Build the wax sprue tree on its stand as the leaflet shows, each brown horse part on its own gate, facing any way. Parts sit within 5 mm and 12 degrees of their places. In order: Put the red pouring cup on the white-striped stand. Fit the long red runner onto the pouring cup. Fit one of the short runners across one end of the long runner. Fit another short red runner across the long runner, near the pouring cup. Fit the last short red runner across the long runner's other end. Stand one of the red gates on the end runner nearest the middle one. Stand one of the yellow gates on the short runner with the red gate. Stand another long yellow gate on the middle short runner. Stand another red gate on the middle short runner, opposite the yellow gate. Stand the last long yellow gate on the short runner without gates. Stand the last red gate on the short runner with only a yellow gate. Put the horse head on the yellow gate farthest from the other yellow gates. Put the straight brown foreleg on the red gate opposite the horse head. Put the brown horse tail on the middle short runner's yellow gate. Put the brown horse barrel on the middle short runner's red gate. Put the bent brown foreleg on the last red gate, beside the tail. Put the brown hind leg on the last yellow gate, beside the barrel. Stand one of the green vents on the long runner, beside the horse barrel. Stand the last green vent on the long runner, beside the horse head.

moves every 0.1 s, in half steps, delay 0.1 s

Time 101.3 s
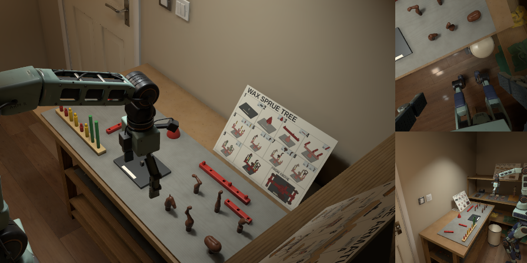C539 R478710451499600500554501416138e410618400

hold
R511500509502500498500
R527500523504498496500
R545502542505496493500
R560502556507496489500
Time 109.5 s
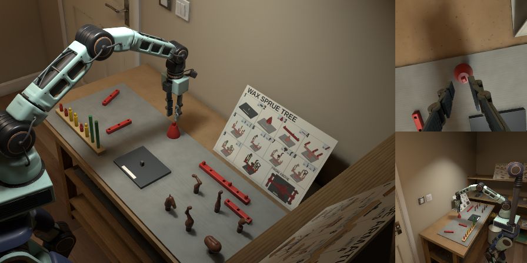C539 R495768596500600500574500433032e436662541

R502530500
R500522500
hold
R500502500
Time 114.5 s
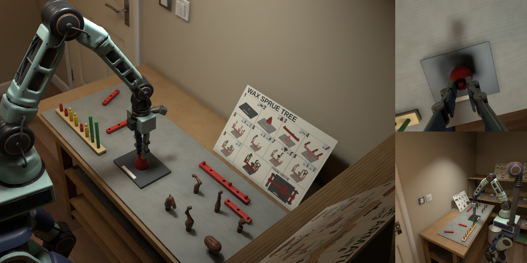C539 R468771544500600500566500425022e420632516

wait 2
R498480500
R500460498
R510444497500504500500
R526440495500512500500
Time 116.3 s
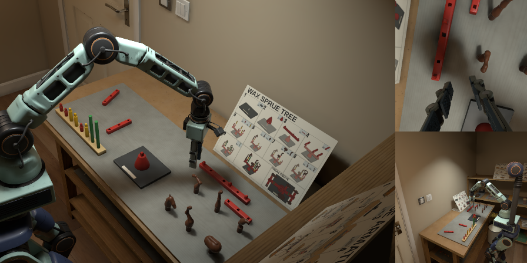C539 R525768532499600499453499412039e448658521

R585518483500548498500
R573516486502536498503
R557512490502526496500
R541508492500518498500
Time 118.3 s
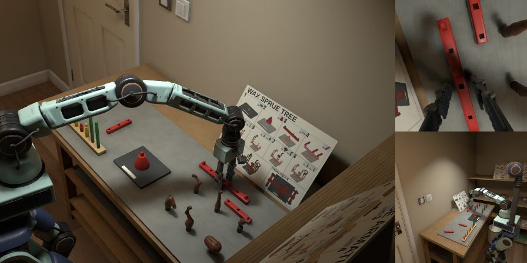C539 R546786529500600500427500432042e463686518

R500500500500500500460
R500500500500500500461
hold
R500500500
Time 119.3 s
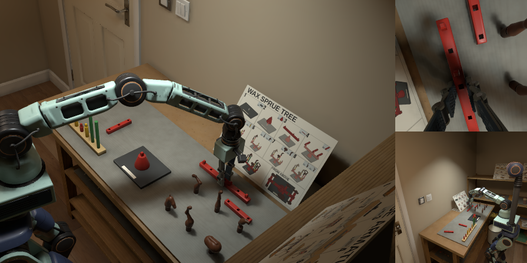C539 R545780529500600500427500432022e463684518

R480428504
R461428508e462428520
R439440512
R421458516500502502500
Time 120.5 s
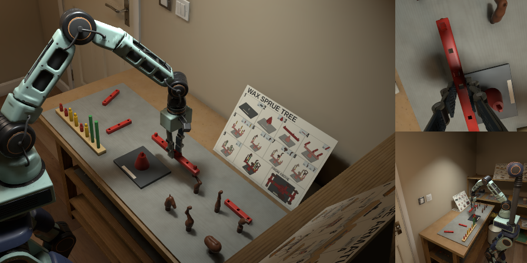C539 R493762539501600500426501433022e423639525

R401494518
R409494518
R421496516500502502500
R443506512
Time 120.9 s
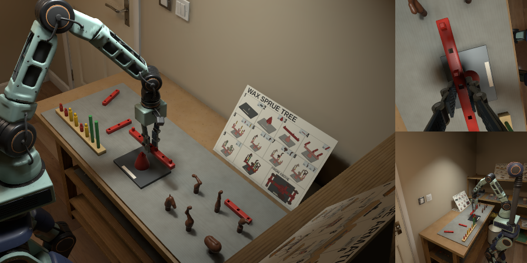C539 R473761543501600500425500434022e411631523

R469514507
R486510503
hold
hold
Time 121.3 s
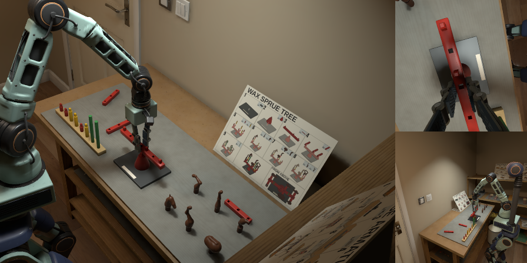C539 R468763544500600500425500434022e409631523

hold
R502510500
R502520500
R500522500
R500520500
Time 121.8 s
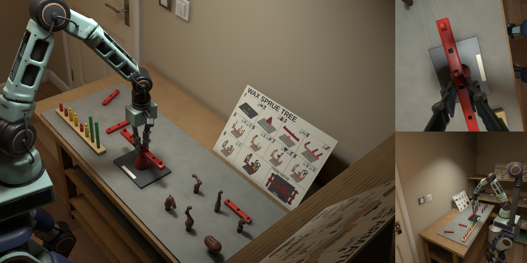C539 R468765544500600500425500434022e411632525

R500520500
R500520500
R500512500
hold
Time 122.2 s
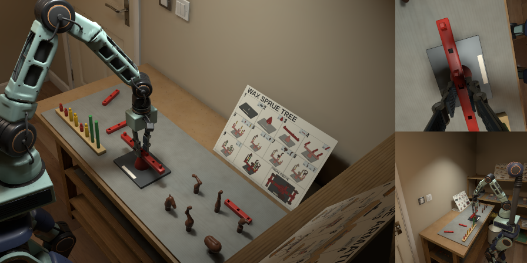C539 R468770544500600500425500434022e413634526

hold
R498500500500498500512
hold
R500500500500500500500
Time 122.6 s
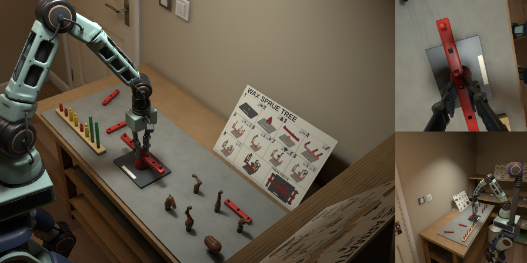C539 R468770544500600500426500433033e413634526

hold
R500500500
hold
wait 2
R500480500
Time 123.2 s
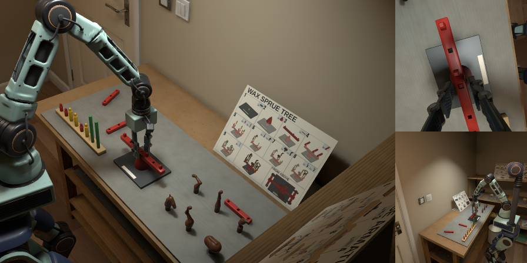C539 R468769544500600500425500433034e413634526

R500458502
R497438508500496500500
R490432521500490500500
R477452551500480500500
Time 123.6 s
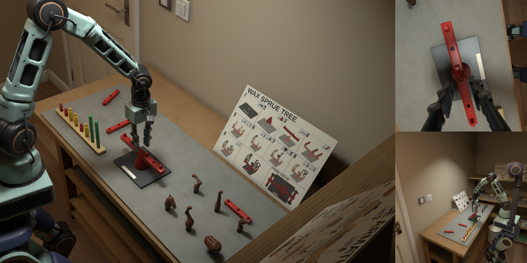C539 R467758546500600500428500431034e407629521

R464484578500468500500
R460506595498460500500
R458514595498456500500
R456518597500452500500
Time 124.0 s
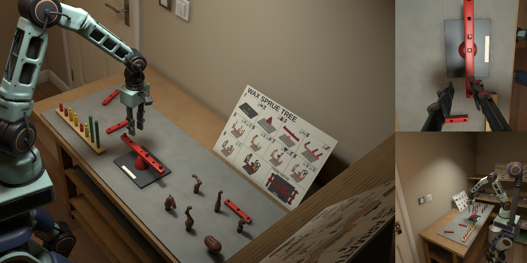C539 R459757565500600499450499413034e403631526

R454520599502450500500
R456520597502448500500
R456518597502444502503e495528545
R456518597500444502500e495532547
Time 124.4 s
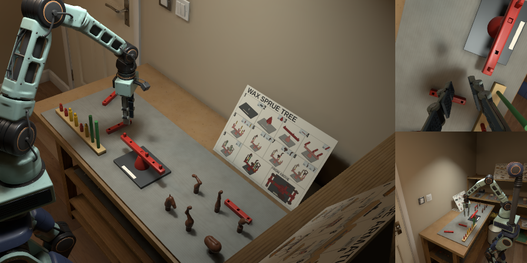C539 R449761587500600500488500401036e403636536

R454520599500444500500
R456520597502444500500
R458518597502444500500
R458518597502444500500
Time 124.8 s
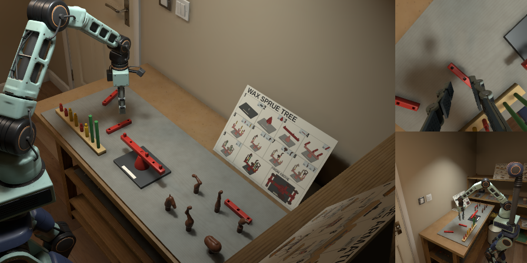C539 R438766611500600499537499407037e403645547

R456520597502446500500
R456518597502448500500
R456518597502450500500
R458520595502452500500
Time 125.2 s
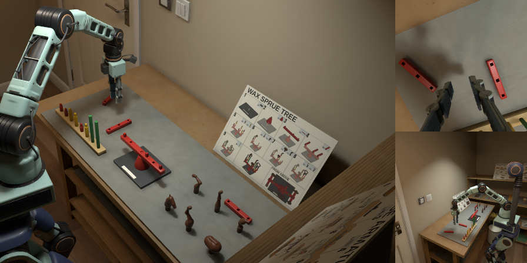C539 R430769630500600499566499425037e403658557

R458520595502456500500
R461518589502464500500
R466516576502470500500
R478518555502478500500
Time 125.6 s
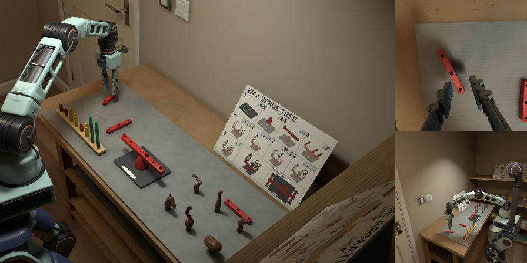C539 R421773649500600499585500448037e401676568

R487520532502488500500
R494514515502494500500
hold
hold
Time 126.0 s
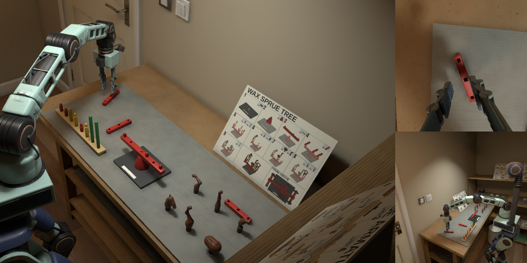C539 R419776653500600500588499453037e401683570

R500498500
hold
hold
R508514495500492500500
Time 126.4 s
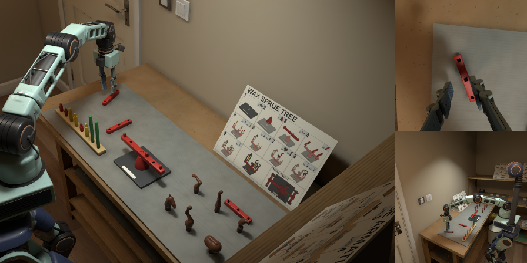C539 R419776653500600500589500454037e401683570

R515528490500484500500
R513534493
R506534495500496500500
R500528498
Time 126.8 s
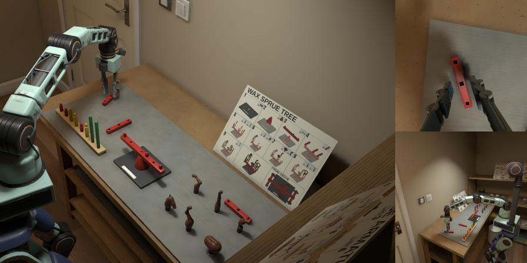C539 R421783651500600500592500460037e403685570

R500522500
hold
R500502500
R500500500500500500463
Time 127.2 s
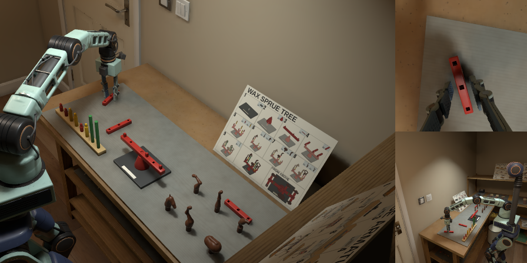C539 R421786651500600500592500460037e403686570

hold
hold
hold
hold
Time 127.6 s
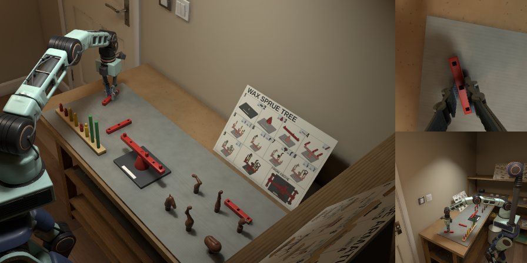C539 R421786651500600500592500460018e403686570

hold
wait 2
R503482494
R506466485500502500500
R512460463500506500500
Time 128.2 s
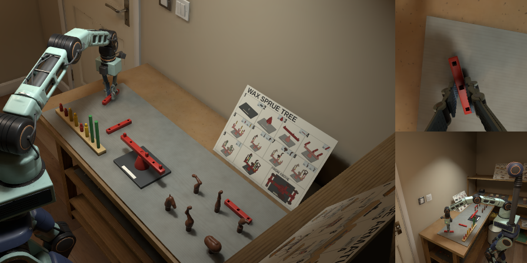C539 R422781649500600500591500459018e403682569

R521466435500508502500
R529468414500510502500
R530470406498512500500
R530474402498514500500
